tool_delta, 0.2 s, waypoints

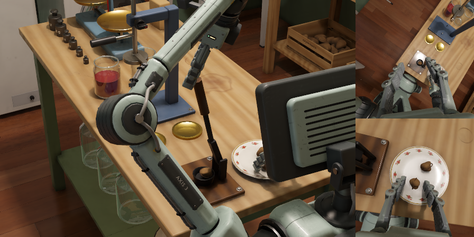R 243 963 1243, -24 87 44, 88 0 47, 50. L 38 623 1122, -31 92 26, 26 -18 95, 60. Camera 1797, 0 55 83, 100 0 0

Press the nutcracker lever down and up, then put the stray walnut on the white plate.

R503500488500500500500
